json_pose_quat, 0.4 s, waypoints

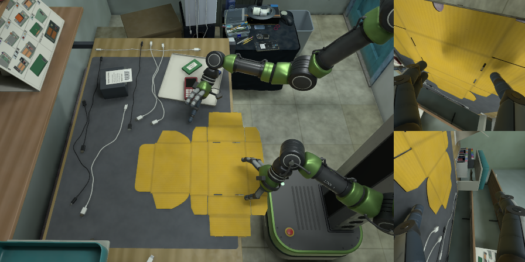R 665 -198 900, 45 89 -11, -2 14 99, 126, tips 0 -78 144, 12 74 147, -12 74 147. L 452 73 865, 47 -31 -82, 0 94 -35, 119, tips 0 69 146, 12 -68 147, -12 -68 147. Base. Camera 623 476 1890, 1 -51 -86, -100 -1 -1
{"right": {"position": [0.665, -0.198, 0.900], "rotation": [0.182, 0.144, 0.731, 0.642], "gripper": 0.126, "thumb": [0.000, -0.078, 0.144], "index": [0.012, 0.074, 0.147], "middle": [-0.012, 0.074, 0.147]}, "left": {"position": [0.452, 0.073, 0.865], "rotation": [0.241, -0.042, 0.954, -0.174], "gripper": 0.119, "thumb": [0.000, 0.069, 0.146], "index": [0.012, -0.068, 0.147], "middle": [-0.012, -0.068, 0.147]}, "base": [0.000, 0.000, 0.000]}

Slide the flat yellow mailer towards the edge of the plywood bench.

{"right": {"position": [0.701, -0.202, 0.898], "rotation": [0.191, 0.171, 0.656, 0.710], "thumb": [0.000, -0.076, 0.145]}, "left": {"position": [0.385, 0.041, 0.827], "rotation": [0.267, -0.044, 0.948, -0.167]}}
